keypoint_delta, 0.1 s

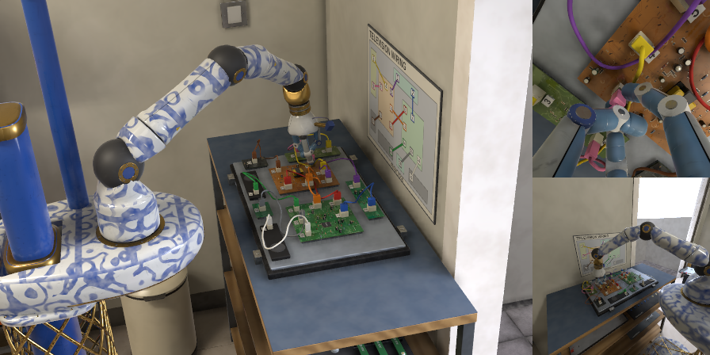R 60 994 1878, 13 99 0, -91 12 -41, 10, tips 0 18 121, 13 1 148, -6 -5 143. Base. Camera 1053, -3 49 87, 100 6 0

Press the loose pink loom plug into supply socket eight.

R502506499490502495507499503t500499502i487500495m508504499 B500500500
